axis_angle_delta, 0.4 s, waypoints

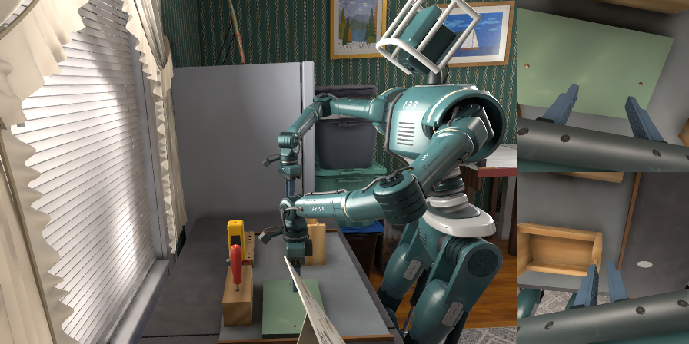R 442 -223 934, 0 0 -100, 33 -94 0, 15. L 464 194 821, -1 0 -100, -10 -100 0, 70. Base. Camera 555 1122 1351, 0 -97 -23, -100 1 -4

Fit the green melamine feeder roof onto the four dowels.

right position: 0.0 0.0 0.0
left position: 1.4 3.0 -1.7; rotation: 0.06 -0.04 1.00 4.9
base: 0.0 0.0 0.0
